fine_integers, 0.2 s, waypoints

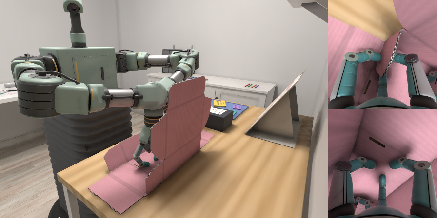R 516 -62 2, 1 0 -100, -100 -1 -1, 35, tips 0 -25 133, 22 13 132, -22 13 133. L 545 112 13, 60 0 -80, 68 -53 51, 1, tips 0 8 132, 12 -3 133, -4 -1 133. Base. Camera 879 -479 396, -58 74 -33, 79 62 1
51580,-6219,228,-22266,22083,-43,3511,0,-2521,13254,2210,1270,13246,-2249,1296,13251,54485,11214,1312,23737,13212,8012,57,0,801,13240,1202,-349,13253,-426,-73,13281,0,0,0

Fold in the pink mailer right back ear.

51511,-6412,-1183,-22301,22140,-78,4079,0,-2500,13318,2440,1773,13744,-2419,1498,13652,54679,11470,304,23759,13202,8622,2,0,-233,12539,-128,38,12369,980,493,12054,-11,10,2
